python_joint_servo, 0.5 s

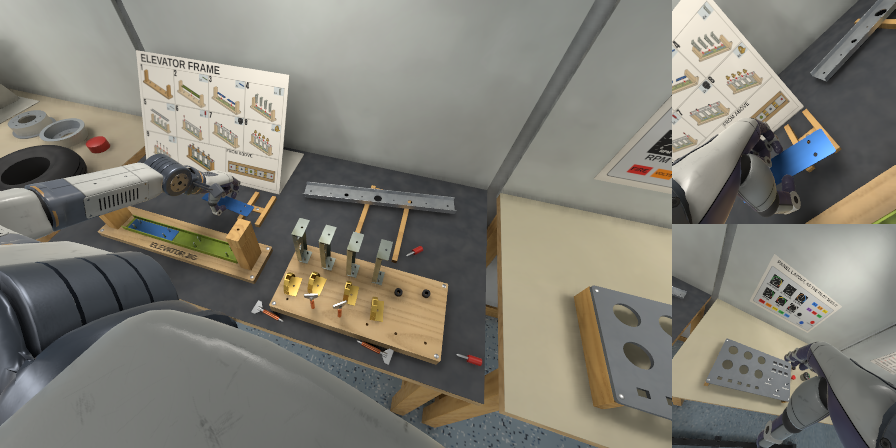R joints 117 89 -67 107 -86 103 -161, 392 -470 556, 0 0 -100, 100 0 0, 96, tips 15 -12 123, 21 106 124, 4 106 125, -13 107 122, -28 104 102. L joints -45 72 21 92 66 -29 12, 406 601 80, 0 0 -100, -98 -20 0, 20, tips 17 -22 107, 17 -70 108, 6 -45 63, -10 -43 56, -22 -42 51. Torso joints 855. Base. Camera 113 42 699, 51 34 -79, 56 -83 0
right.servo_j([2.050, 1.553, -1.176, 1.869, -1.506, 1.789, -2.818])
right.gripper.move(0.096)
right.move_thumb(0.015, -0.012, 0.123)
right.move_index(0.021, 0.106, 0.124)
right.move_middle(0.004, 0.106, 0.125)
right.move_ring(-0.013, 0.107, 0.122)
right.move_little(-0.028, 0.104, 0.102)
left.servo_j([-0.779, 1.249, 0.363, 1.605, 1.159, -0.507, 0.217])
left.gripper.move(0.020)
left.move_thumb(0.017, -0.022, 0.107)
left.move_index(0.017, -0.070, 0.108)
left.move_middle(0.006, -0.045, 0.063)
left.move_ring(-0.010, -0.043, 0.056)
left.move_little(-0.022, -0.042, 0.051)
torso.move(0.855)
base.move(0.000, 0.000, 0.000)

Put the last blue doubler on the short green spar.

right.servo_j([2.048, 1.552, -1.177, 1.868, -1.507, 1.788, -2.818])
left.servo_j([-0.887, 0.854, 0.589, 1.796, 0.959, -0.628, 0.128])
left.gripper.move(0.005)
left.move_thumb(0.017, -0.029, 0.105)
left.move_index(0.018, -0.063, 0.106)
left.move_ring(-0.010, -0.044, 0.056)
left.move_little(-0.021, -0.041, 0.052)
